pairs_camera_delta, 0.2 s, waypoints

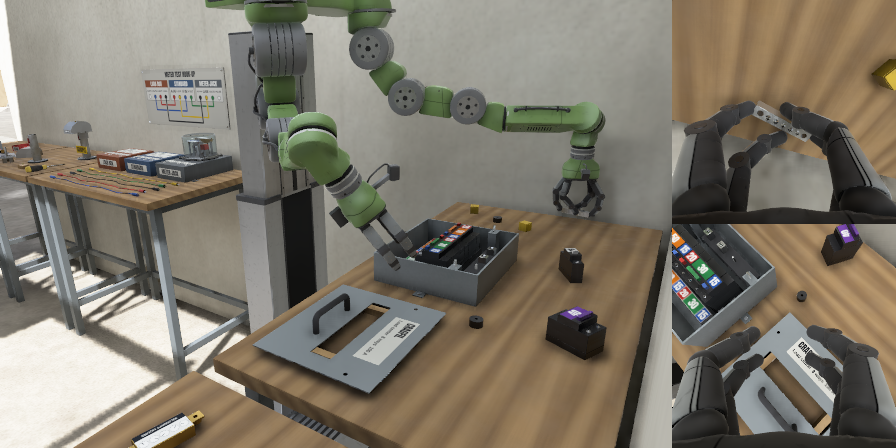R 108 47 885, 58 72 38, 22 30 -93, 51, tips 19 -34 147, 18 34 147, -18 34 147, -18 -34 147. L 682 -43 1385, 7 93 35, -95 -5 31, 26, tips 19 2 144, 18 -40 147, -18 -3 143, -18 40 147. Base. Camera 485, -4 -95 -32

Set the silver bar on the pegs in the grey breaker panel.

R: position x=+0 y=+0 z=+0 rotation rx=+0.0 ry=+0.0 rz=-0.1 grip=+1 thumb thumb_x=+0 thumb_y=+0 thumb_z=+0 index index_x=+0 index_y=+0 index_z=+0 middle middle_x=+0 middle_y=+0 middle_z=+0 ring ring_x=+0 ring_y=+0 ring_z=+0 | L: position x=-5 y=-10 z=-8 rotation rx=+0.1 ry=+0.9 rz=+0.4 grip=-15 thumb thumb_x=+0 thumb_y=+0 thumb_z=+0 index index_x=+0 index_y=+12 index_z=-1 middle middle_x=+0 middle_y=+0 middle_z=+0 ring ring_x=+0 ring_y=-12 ring_z=-1 | base forward=+0 left=+0 turn_left=+0.0
